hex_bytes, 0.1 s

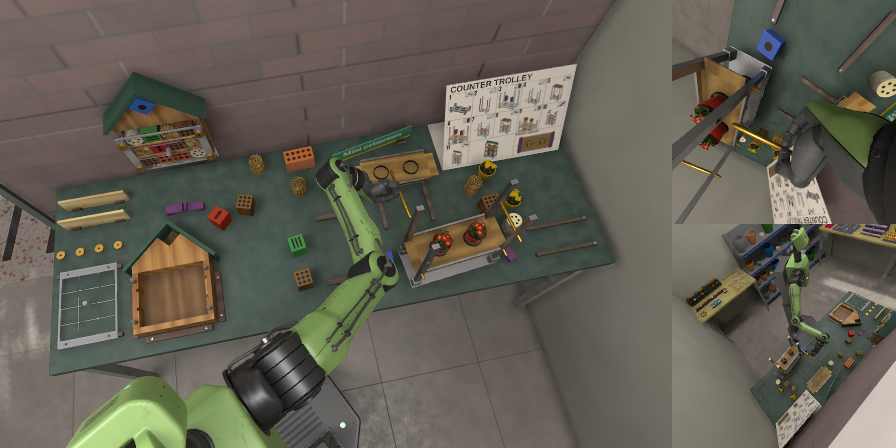R 174 1122 569, 99 5 15, -6 100 3, 0, tips 18 37 106, 19 54 108, 6 43 70, -9 34 64. Base. Camera 1381, -1 92 38, 100 1 0

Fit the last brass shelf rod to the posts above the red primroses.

8127FE8177FD81E7E6FE6800800800800800800800800800800800800800800800
